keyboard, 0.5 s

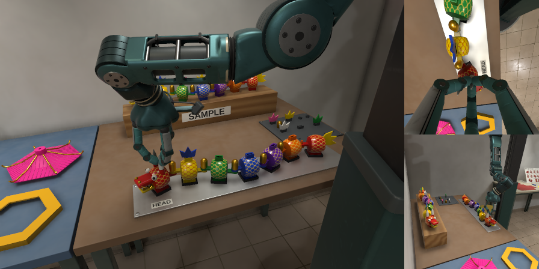R -112 300 449, -2 100 0, -41 -1 -91, 3, tips 0 -9 151, 7 4 151, -10 6 151. Base. Camera 1187, -2 47 88, 100 5 0

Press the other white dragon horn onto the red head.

> f4 x3 thumb 0 -26 17 index 31 18 28 middle -32 18 28
